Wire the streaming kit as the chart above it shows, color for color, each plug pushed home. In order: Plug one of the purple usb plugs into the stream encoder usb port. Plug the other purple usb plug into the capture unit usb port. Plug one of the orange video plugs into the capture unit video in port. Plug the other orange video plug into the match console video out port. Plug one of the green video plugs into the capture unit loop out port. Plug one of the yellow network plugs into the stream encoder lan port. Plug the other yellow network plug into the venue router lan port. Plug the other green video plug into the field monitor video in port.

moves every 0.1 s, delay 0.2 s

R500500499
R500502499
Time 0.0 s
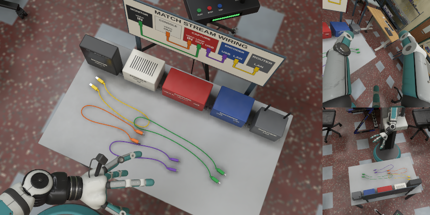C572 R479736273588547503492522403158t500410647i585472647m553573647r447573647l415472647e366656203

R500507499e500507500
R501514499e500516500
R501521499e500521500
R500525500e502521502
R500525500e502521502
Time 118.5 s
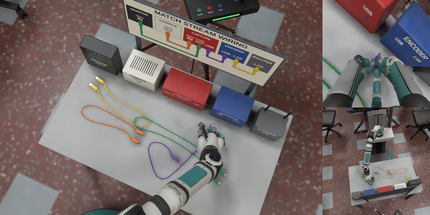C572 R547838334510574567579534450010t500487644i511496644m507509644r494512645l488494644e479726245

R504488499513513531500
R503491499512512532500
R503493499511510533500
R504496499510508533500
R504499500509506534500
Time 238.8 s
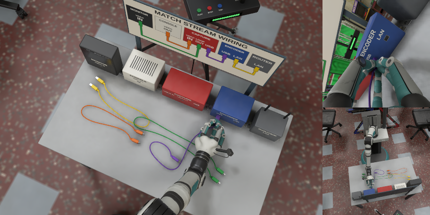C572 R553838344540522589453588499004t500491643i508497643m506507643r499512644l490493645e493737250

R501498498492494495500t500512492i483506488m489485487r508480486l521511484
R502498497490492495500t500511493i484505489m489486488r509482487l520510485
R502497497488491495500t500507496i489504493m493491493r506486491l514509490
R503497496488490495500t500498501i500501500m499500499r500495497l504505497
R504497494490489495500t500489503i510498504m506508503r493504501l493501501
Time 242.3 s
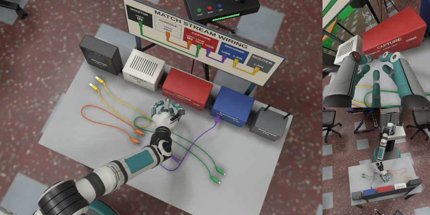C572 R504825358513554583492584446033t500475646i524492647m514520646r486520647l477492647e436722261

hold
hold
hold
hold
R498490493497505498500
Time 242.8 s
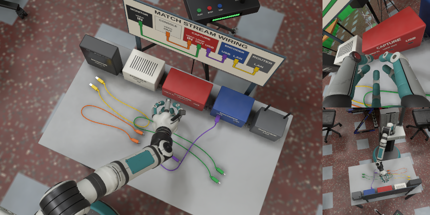C572 R504825358513554583492584446033t500475646i524492647m514520646r486520647l477492647e436722261

R496481486493510496500
R495478480490515494500
R497483478488518494500
R499487477486520495500
R500490477485520496500
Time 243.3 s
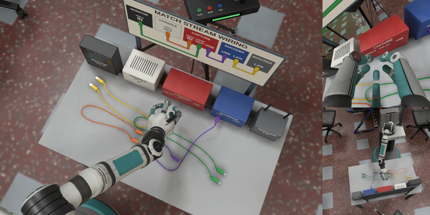C572 R503818351532563571486577438033t500475646i524492647m514520646r486520647l477492647e426710257

R500494479486517497500
R499498480487516497500
R500500478486518496500
R501502475484521496500
R502504474483522497500
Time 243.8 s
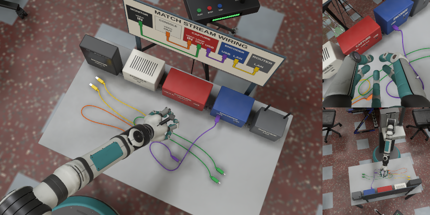C572 R504816339555574539469562428033t500475646i524492647m515520646r486520647l477492647e416705256

R502507475482522499500
R503511475482523501500
R504514475482523501500
R505519476482523501500
R505522478483522501500
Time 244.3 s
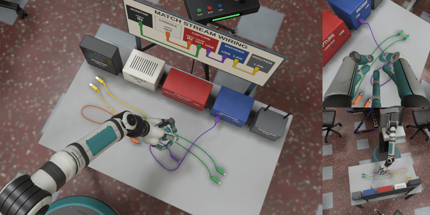C572 R506820324562578490440539430033t500475646i524492647m515520646r486520647l477492647e417711265

R505526481485519501500
R505527484488515501500
R504524489493509501500
R503518493497503501500
R502509496
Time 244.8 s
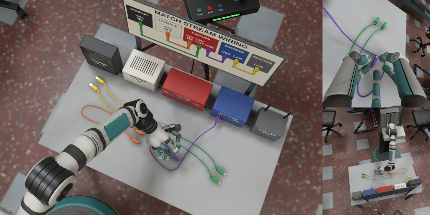C572 R508833314552572454420522444033t500475646i524492647m515520646r486520647l477492647e426727277

R501502498500500500500
hold
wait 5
R500499498
hold
hold
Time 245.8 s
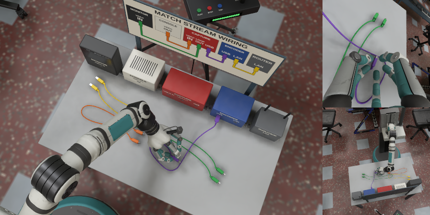C572 R508836313551572454420521444033t500475646i524492647m515520646r486520647l477492647e427729278

hold
R500504496
R500508492500499500500
R501511492
R502511495
R501511498
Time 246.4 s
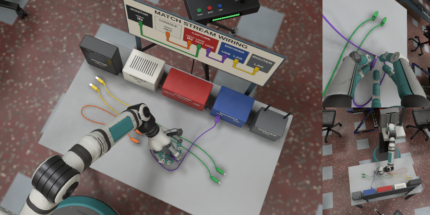C572 R509839311552572454420521444033t500475646i524492647m515520646r486520647l477492647e427729278

R500509499t500501500i498501500m499499500r501498500l502501500
R499506499t500502500i497501499m498497499r502497499l503501499
R499504500t500506497i492503496m495493496r505492496l508503496
R498503500t500502500i498501500m499498500r501498500l502501500
R498502500t500503501i497501501m499498501r502498501l502501501
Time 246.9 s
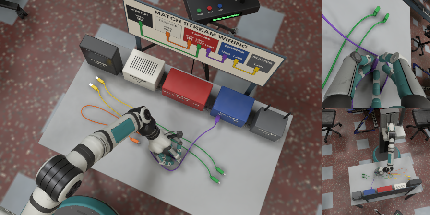C572 R509844311552572454420521444027t500478646i521493646m513517645r488517646l480493645e429732279

R498501500r501499502l501500502
R499501500i499500501r500500501l500500501
Rt500504498i494502498m496495498r503495498l505502498
Rt500509496i488504494m492490494r506490494l511504495
R500500499t500512493i483505490m489486490r510485490l516506490
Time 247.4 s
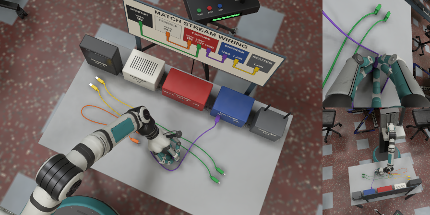C572 R508844311552572454420521444021t500481646i518494646m511515646r491515646l483494646e428732279

Rt500510495m492488492r508486491l515506491
Rt500506497i491503495m494492495r506488493l511506493
Rt500501500i498501499m498498499r502493497l505504497
R500498499t500499501i501500501m500500501r500496499l501504500
R499496499i500501500
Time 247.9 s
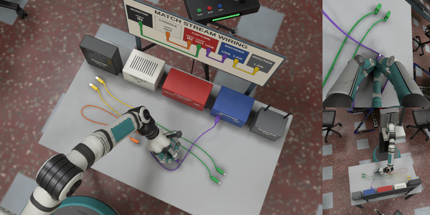C572 R508845311552572454420521444007t500488643i509496642m506508643r495511644l490493643e428733279

R499493499m499499500
R500490499t500501500l503504499
R500487499i498501499m498498499r501494497l503504498
R500485499
R500489499t500502499i497501499
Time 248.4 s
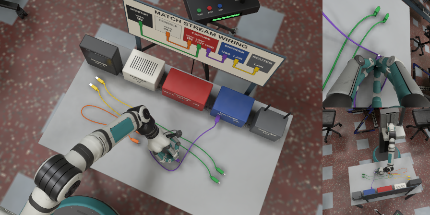C572 R508841311552572454420521444009t500487645i511496643m507509644r494512645l489494645e428730278

Rl504503498
Rr502494497
hold
hold
hold
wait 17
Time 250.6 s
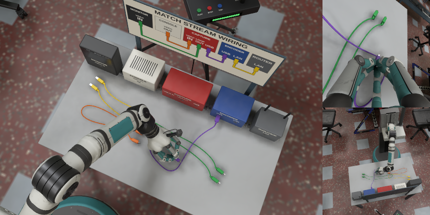C572 R508838311552572454420521444009t500487645i510496644m507509644r494512645l489494645e427729277

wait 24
R499498499
R499497499
R500497499
R500497499
hold
R500498499
hold
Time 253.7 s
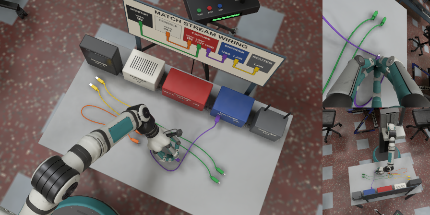C572 R508838311552572454420521444009t500487645i510496644m507509644r494512645l489494645e427728277

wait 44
R500498499
R500497499
R499497499
R499497499
hold
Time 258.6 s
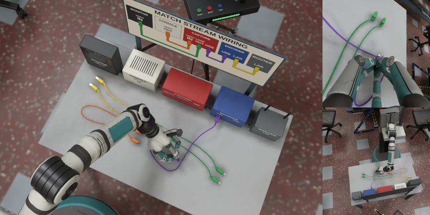C572 R508837311552572454420521444009t500487645i510496644m507509644r494512645l489494645e427728277

hold
R500499499
hold
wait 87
R501489501506496499500
R502480502513493498500
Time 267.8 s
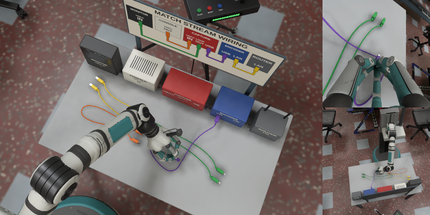C572 R508836311552572454420521444009t500487645i510496644m507509644r494512645l489494645e427728277

R503477504518490497500
R504482506520489497500
R505486509522488498500
R506489510522489499500
R507491511522489500500
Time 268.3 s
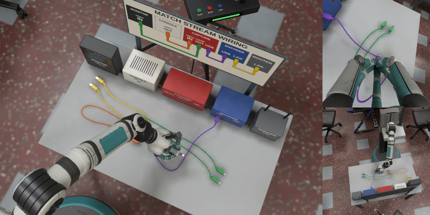C572 R511828316561579488432543441009t500487645i510496644m507509644r494512645l489494645e421713264

R507493511523489501500
R508495511523489503500
R508496511522490506500
R508497511520491506500
R508498510518492505500
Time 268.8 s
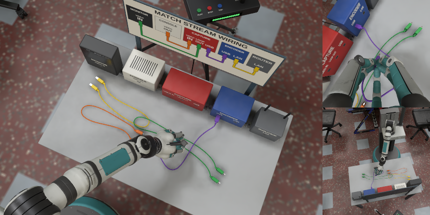C572 R514825323555577531440563451009t500487645i510496644m507509644r494512645l489494645e423707255

R508500512520490506500
R510500515523488508500
R512502516523486511500
R513504516523485512500
R512506516522484512500
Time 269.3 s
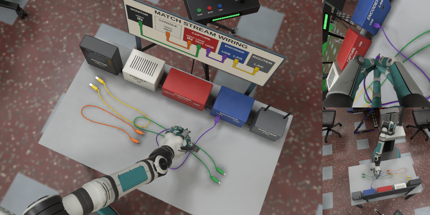C572 R519824332536565567439571464009t500487645i510496644m507509644r494512645l489494645e434713251

R512507517521483511500
R512508516519483509500
R511509514517484507500
R509508512515485504500
R508508511513486502500
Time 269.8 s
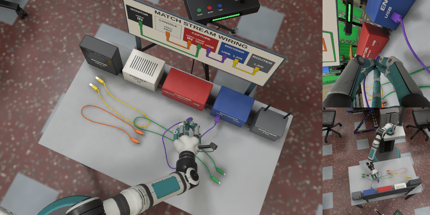C572 R524828342501540592435570470009t500487645i510496644m507509644r494512645l489494645e453736252

R507507510511487500500
R506508509510488499500
R506507508509490497500
R505508507508492496500
R505508507506495495500
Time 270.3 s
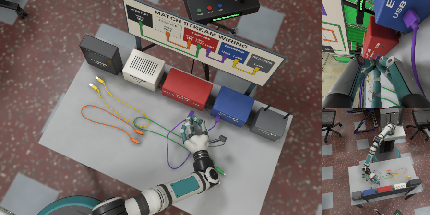C572 R528832347479522595442576470009t500487645i510496644m507509644r494512645l489494645e462763253

R505510508504498495500
R504506506
R501501502501500499500
Rt500502499
Rt500503499i497502499m498497498r502493497l505504497
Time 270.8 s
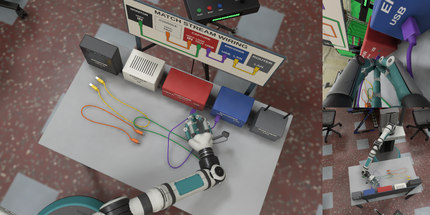C572 R530836350475517595449581472009t500487645i510496644m507509644r494512645l489494645e463778254

Rt500502499i498501499m498498498r502494497l504503497
Rm498498499
R498499500t500502499i497501499
R497498500
Rl504504498
